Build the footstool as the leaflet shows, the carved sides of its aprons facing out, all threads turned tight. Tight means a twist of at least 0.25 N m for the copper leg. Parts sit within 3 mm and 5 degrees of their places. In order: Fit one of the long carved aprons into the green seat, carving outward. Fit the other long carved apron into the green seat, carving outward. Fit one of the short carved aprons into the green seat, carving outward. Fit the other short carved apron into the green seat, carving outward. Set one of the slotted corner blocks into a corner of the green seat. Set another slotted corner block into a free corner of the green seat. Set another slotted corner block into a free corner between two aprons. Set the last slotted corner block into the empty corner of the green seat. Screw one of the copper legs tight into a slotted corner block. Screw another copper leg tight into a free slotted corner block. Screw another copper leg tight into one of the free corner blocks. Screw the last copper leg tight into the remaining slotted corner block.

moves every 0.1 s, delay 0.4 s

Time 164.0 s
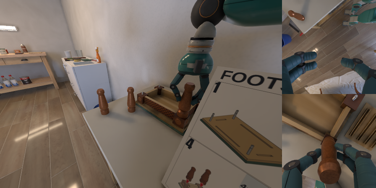C528 R538543321500600500596500472027t500476645i512520646m488521647e599483277 L425491290500600500504500400048t500533630i512468631m488468630e371447240 E500528

R500500500500479500500t500497500i500503500m500503500
R500500500500464500500t500496500i500504500m500504500
R500500500499451500500
R500500500499446500500t500499500i500503500m500504500
R500500500500444500500i500503500e500494501
R500500500500444500500i500502500
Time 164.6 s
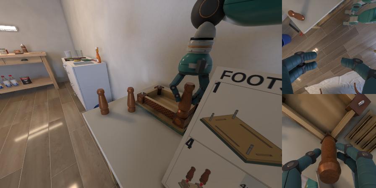C528 R538543321500600500600500494033t500473645i512523647m488524647e600482277 L425491290500600500504500400048t500533630i512468631m488468630e371447240 E500528

R500499500499445500500
R500500500499445500500
R500500500499444501500e500495500
R500500500499444501500
R500500500500444500500
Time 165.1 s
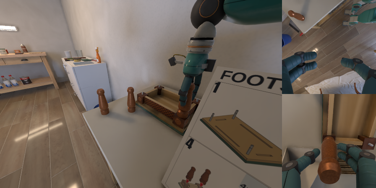C528 R538543321500600500558500581040t500471645i512528647m488528647e600480277 L425491290500600500504500400048t500533630i512468631m488468630e371447240 E500528

R500501500500444500500
R500500500500445500500
R500499500500445500500e500494501
R499500500499448500500
R500500500499467500500
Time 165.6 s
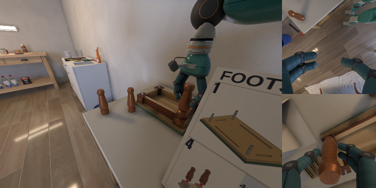C528 R538544321500600500460500592040t500471645i512528647m488528647e599479277 L425492290500600500504500400048t500533630i512468631m488468630e371447240 E500528

R500500500500487500500
hold
hold
Rt500503501i500496500m500495500
Rt500504501i500495500m500494500
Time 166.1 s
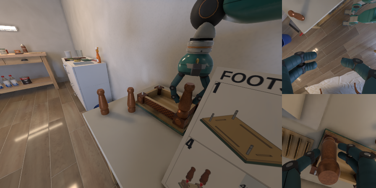C528 R538544321500600500406500535040t500471645i512528647m488528647e599477277 L425492290500600500504500400048t500533630i512468631m488468630e371447240 E500528

R500500500500501500500t500504500i500495500m500494499
Rt500506500i500495500m500494500
Rt500501500i500495500m500494500
Rt500501500i500499500m500499500
R500501500500501500500t500514495i500491497m500491496
R500501500500503500500t500526489i500482493m500482492
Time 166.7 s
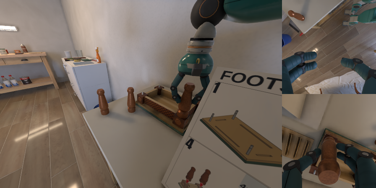C528 R538543321500600500406500535032t500474646i512524647m488523647e600477277 L425492290500600500504500400048t500533630i512468631m488468630e371447240 E500528

R500500500500512500500t500534483i500476490m500475489
R500500500500524500500t500532484
R500500500500536500500m500475490
R499500500500545500500i500476490
R500501500500549500500t500531485e499501501
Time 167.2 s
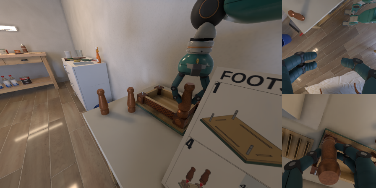C528 R538544321500600500408500539027t500477645i512520646m488521646e599478277 L425492290500600500504500400048t500533630i512468631m488468630e371447240 E500528

R500501500501550500500
R500502500501550500500
R500502500500549500500
R500502500500544500500
R500502500500539500500
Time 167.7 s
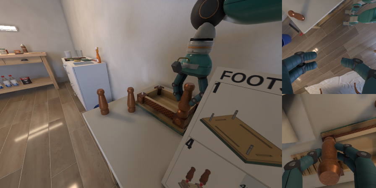C528 R538544321500600500459500591026t500477645i512520646m488521646e600479277 L425492290500600500504500400048t500533630i512468631m488468630e371447240 E500528

R500502500500536500500e499500500
R500502500500535500500
R501502500500535500500
R501502500500536500500
R501502500500536500500
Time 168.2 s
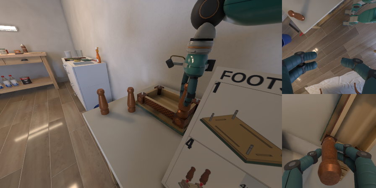C528 R538544321500600500538500592026t500477645i512520646m488521646e600481277 L425492290500600500504500400048t500533630i512468631m488468630e371447240 E500528

R501502499500534500500
R501502499499522500500
R501503498499509499500i500477491m500473489
hold
hold
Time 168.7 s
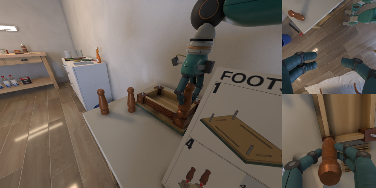C528 R538544321499600501586500552026t500477645i512520646m488522646e600482277 L425492290500600500504500400048t500533630i512468631m488468630e371447240 E500528

R501502498499500500500t500524490i500483493m500479492
R501501498499497500500t500508497i500494498m500493498
R501501498499496500500t500499500i500501500m500501500
R501501498500496500500t500498500i500502500m500502500
R501501498500497500500t500497500i500502500m500503500
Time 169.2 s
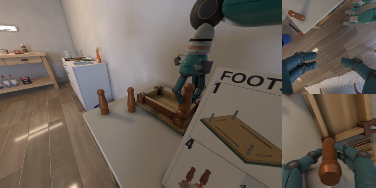C528 R538544321500600500591500541026t500478645i512520646m488522646e599482277 L425492290500600500504500400048t500533630i512468631m488468630e371447240 E500528

Rt500496500i500503500m500504500
Rt500489500i500512500m500509500
Rt500492501i500513500m500508500
Ri500508500
Ri500502500
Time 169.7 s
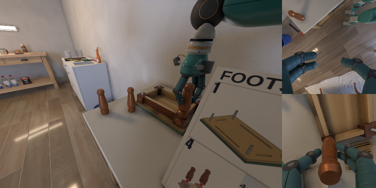C528 R538544321500600500588500547033t500474645i512524646m488525647e599482277 L425492290500600500504500400048t500533630i512468631m488468630e371447240 E500528

R500496501
R500488500
R500476500
R500464500e501479503
R500458500e501475503
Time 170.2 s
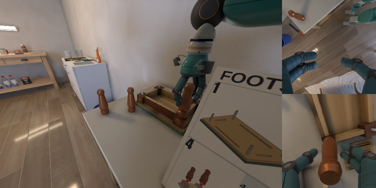C528 R538544321500600500588500547051t500465646i512534646m488533647e599482277 L425492290500600500504500400048t500533630i512468631m488468630e371447240 E500528

R500458500500499500500
R502464499500497500500
R507476498499494500500
R520487497499489500500
R537493495499484500500
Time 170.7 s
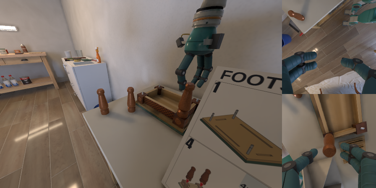C528 R538527321500600500588500548051t500465646i512534646m488534647e600474277 L425491290500600500504500400048t500533630i512468631m488468630e371447241 E500528

R549497492500481500500
R556499491500480500500
R559500490499479500500
R560500491499478500500
R559500491500478500500
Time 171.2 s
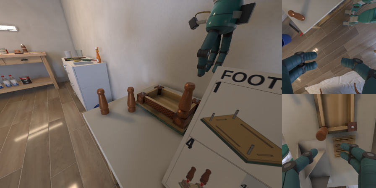C528 R550517319500600500577500564051t500465646i512534646m488534647e606468274 L425491290500600500504500400048t500533630i512468631m488468630e371447240 E500528

R559500490500478500500e525489464
R559503490500478500500e521488466
R560506491500478500500
R558513491499478500500
R557516492500478500500
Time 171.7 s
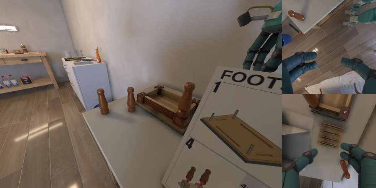C528 R582517315500600500546500589051t500465646i512534646m488534647e625465256 L425491290500600500504500400048t500533630i512468631m488468630e371447240 E500528

R555523492500477500500
R553527492500477499500
R550529492500479499500
R547528493500480500500
R538523494500483500500
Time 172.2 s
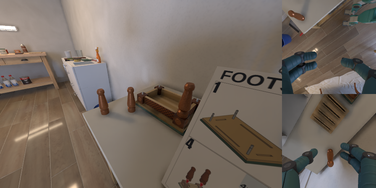C528 R613523310499600500508500600051t500465646i512534646m488534647e634462239 L425491290500600500504500400048t500533630i512468631m488468630e371447240 E500528

R526516496500488499500
R514509498500494499500
R505503500
R501501500500499500500
R500500500
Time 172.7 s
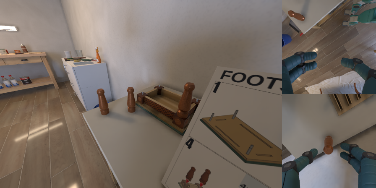C528 R637537306500600499473500596051t500465646i512534646m488534647e637464233 L425491290500600500504500400048t500533630i512468631m488468630e371447240 E500528

hold
R501503500
R502508501501500500500
R503513501
R503516501
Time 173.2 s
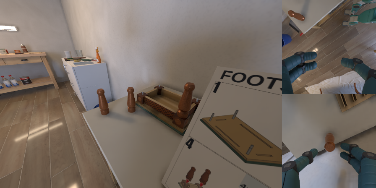C528 R640539306500600500469500595051t500465646i512534646m488534647e637465232 L425491290500600500504500400048t500533630i512468631m488468630e371447240 E500528

R501517501
R500515500
R500510500
hold
R500501500
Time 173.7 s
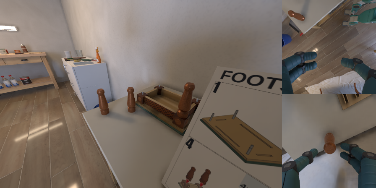C528 R641545306500600500469500595051t500465646i512534646m488534647e637467233 L425491290500600500504500400048t500533630i512468631m488468630e371447240 E500528

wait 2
Rt500505500i500495500m500495500
hold
Rt500505500i500495500m500495500
Rt500506500i500495500m500495500
Rt500506500i500495500m500495500
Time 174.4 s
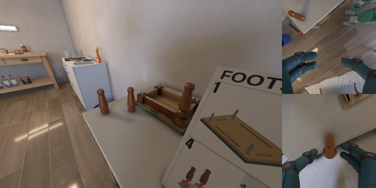C528 R641548306500600500469500595051t500465646i512534646m488534647e637470234 L425491290500600500504500400048t500533630i512468631m488468630e371447240 E500528

Rt500506500i500495500m500495500
Rt500506500i500495500m500495500
Rt500506500i500495500m500495500
Rt500506500i500495500m500495500
Rt500500499i500500499m500495500
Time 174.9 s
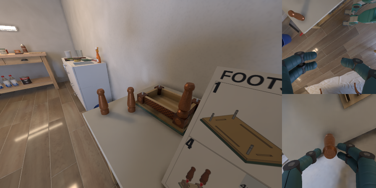C528 R641548306500600500469500595034t500475646i512526647m488526647e637470234 L425491290500600500504500400048t500533630i512468631m488468630e371447240 E500528

Rt500507497i500495498m500495498
Rt500520492i500486495m500487495
Rt500531485i500478492m500479491
Rt500532483i500475490m500476489
Rm500475489
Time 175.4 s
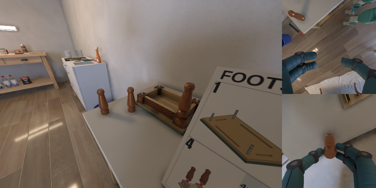C528 R641548306500600500469500595026t500478646i512523646m488520647e637470234 L425491290500600500504500400048t500533630i512468631m488468630e371447240 E500528

Rt500530484i500474490
hold
Rt500527486i500476491m500477491
Rt500522490i500481494m500482493
R499496500500499500500t500521491
R498489499500497500500
R495484497500488500500
R490483495500476500500e501486494
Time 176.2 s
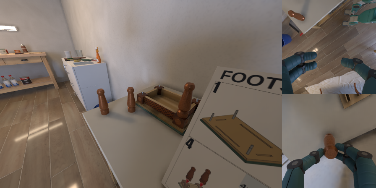C528 R641548306500600500469500595021t500482645i512522646m488520646e637470234 L425491290500600500504500400048t500533630i512468631m488468630e371447240 E500528

R485484493500465500500t500525488i500479492m500480492
R482484492500459500500t500528486i500477491m500478491
R480487490499456500500t500530484i500474490m500475490
R480487490499455501500
R480486490499454501500
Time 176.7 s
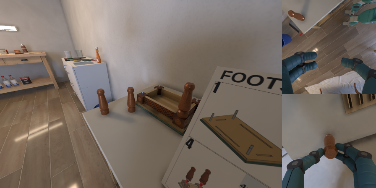C528 R639543305500600500452500588022t500482645i512522646m488520646e637466232 L425492290499600500504500400048t500533630i512468631m488468630e371447240 E500528

R480486491500454500500
R480486491500454500500
R481487490499454500500
R481487491499455501500
R480486491499455501500
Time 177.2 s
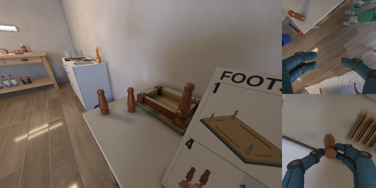C528 R628535300500600500403500525021t500482645i512521646m488519646e638461227 L425492290500600500504500400048t500533630i512468631m488468630e371447240 E500528

R480486491500454501500
R481486491500454500500
R481487491500455500500
R481487491499457501500
R484489492499464501500
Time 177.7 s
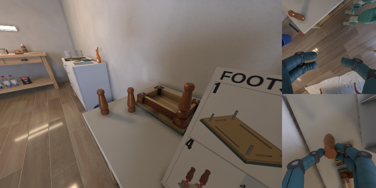C528 R618528295500600500417499444021t500482645i512521646m488519646e638457224 L425492290499600500504500400048t500533630i512468631m488468630e371447240 E500528

R489492495500475500500e499494499
R494496498500485500500
R498498499
hold
hold
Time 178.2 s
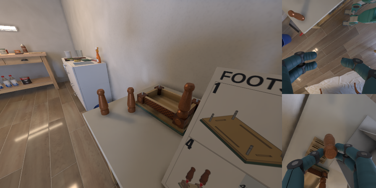C528 R608521290499600499481499402021t500482645i512521646m488519646e638454222 L425492290500600500504500400048t500533630i512468631m488468630e371447240 E500528

hold
B503502502
B512508510
B525516521
B537523531
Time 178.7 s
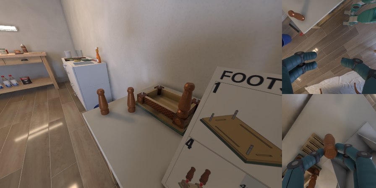C528 R606519290500600499495499400021t500482645i512521646m488519646e638452222 L425491290500600500504500400048t500533630i512468631m488468630e371447240 E500528

B545529537
B549532540
R499499500 B548532541
B544529538
B537524531
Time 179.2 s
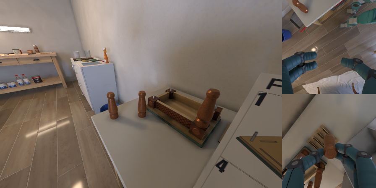C528 R606520290499600499495499400021t500482645i512521646m488519646e639453218 L425492290499600500504500400048t500533630i512468631m488468630e373447240 E500528

B526517522
B514509512
hold
hold
hold
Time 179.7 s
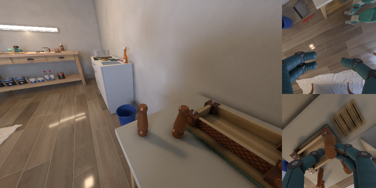C528 R606519290500600499495499400021t500482645i512521646m488519646e639453219 L425492290500600500504500400048t500533630i512468631m488468630e373447239 E500528

hold
hold
hold
hold
R500501499
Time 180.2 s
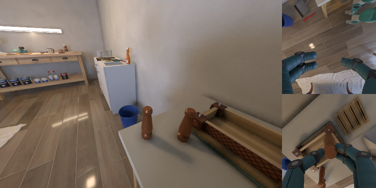C528 R606520290500600499494499400021t500482645i512521646m488519646e637453222 L425491290499600500504500400048t500533630i512468631m488468630e371447241 E500528

R500505500
R500510500
R500512500
R501511499501501500500
R501506499
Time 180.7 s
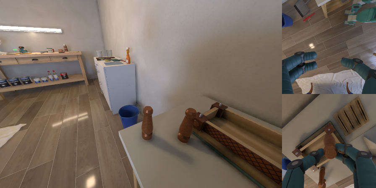C528 R606520290500600499494499400021t500482645i512521646m488519646e638453222 L425492290499600500504500400048t500533630i512468631m488468630e371447240 E500528

R500502499
hold
Rm500475489
R501500500
R508501500499500500500
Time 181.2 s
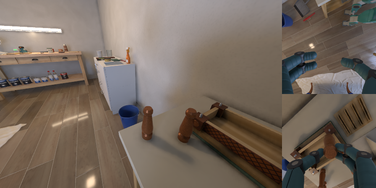C528 R607525290500600500494500400021t500482645i512521646m488519646e638454222 L425492290500600500504500400048t500533630i512468631m488468630e371447240 E500528

R515502499
R518504498498500500500
R516504499
R510502499499500499500
hold
R500499500
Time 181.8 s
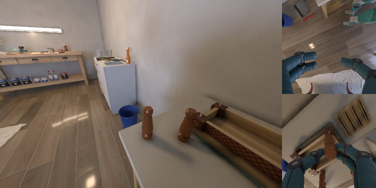C528 R610525289500600499494499400021t500482645i512521646m488519646e638453221 L425492290500600500504500400048t500533630i512468631m488468630e371447240 E500528

hold
hold
R499502500
R499505501
R499507500
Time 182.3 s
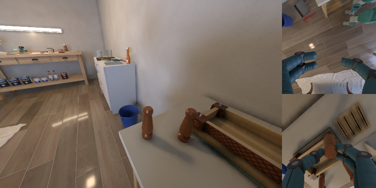C528 R614526289501600498494498400021t500482645i512521646m488519646e638453220 L425492290500600500504500400048t500533630i512468631m488468630e371447240 E500528

R500506500
R500504500
hold
hold
hold
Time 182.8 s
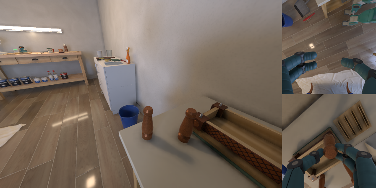C528 R614529289500600498494498400021t500482645i512521646m488519646e638454221 L425492290500600500504500400048t500533630i512468631m488468630e371447240 E500528

R500501500
R500502500
R500503500
R500503500
R500502500
Rt500529485i500474489m500475488
hold
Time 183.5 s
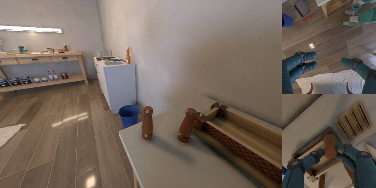C528 R614530289501600498494498400021t500482645i512521646m488519646e638454221 L425492290500600500504500400048t500533630i512468631m488468630e371447240 E500528

hold
R499501500500511500500
R500501501500525500500
R500501501500541499500
R501501501501554499500
R501501500501560499500
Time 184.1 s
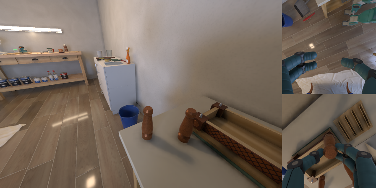C528 R614530289501600498492498400021t500482645i512521646m488519646e638455221 L425492290500600500504500400048t500533630i512468631m488468630e371447240 E500528

R501501500500561499500
R501501500500561498500
R500501500500561498500
R500501499500561498500
R500501499501561499500
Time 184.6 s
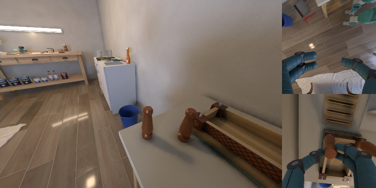C528 R615530289500600498419499442021t500482645i512521646m488519646e638454221 L425492290500600500504500400048t500533630i512468631m488468630e371447241 E500528

R500501499501561498500
R500501499500561498500
R499501499500560498500
R499501499500560498500
R499500499500560499500
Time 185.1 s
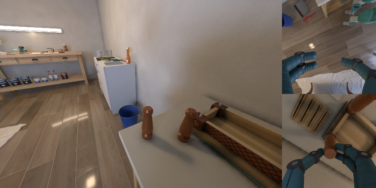C528 R615531288499600498412500547021t500481645i512521646m488519645e638454220 L425492290500600500504500400048t500533630i512468631m488468630e371447240 E500528

R499500499500561499500i500476490m500477490
R498501499500560498500e499497502
R498500500500560498500
R498500500500560499500
R498500501500560499500 L500500500
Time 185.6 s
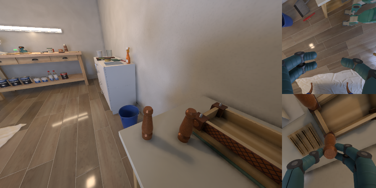C528 R615531288499600498503502600021t500481645i512521645m488519645e638453219 L425492290500600500504500400048t500533630i512468631m488468630e371447240 E500528

R498500501500561498500
R498500501500561498500
R498500501500560499500
R499500502500560499500
R499500502500560498500
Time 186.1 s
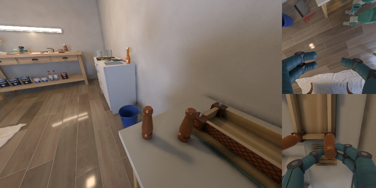C528 R614530288500600498591501542021t500481645i512521646m488519646e638452220 L425491290500600500504500400048t500533630i512468631m488468630e371447240 E500528

R499500502500556498500
R499500501500536499500
hold
hold
hold
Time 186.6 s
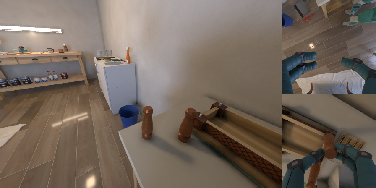C528 R613530288500600498579499438021t500481645i512521646m488519646e638453221 L425491290499600500504500400048t500533630i512468631m488468630e371447240 E500528

Rt500516494i500487496m500487496
R499500500500498500500t500499500i500499500m500499500
R499500500500490500500t500498500i500501500m500501500
R499501500499478501500t500497500i500502500m500502500
R500503501499462501500t500497500i500503500m500503500
R501506501500449501500t500493500i500505500m500506500
R501507500501443502500i500506500m500507500
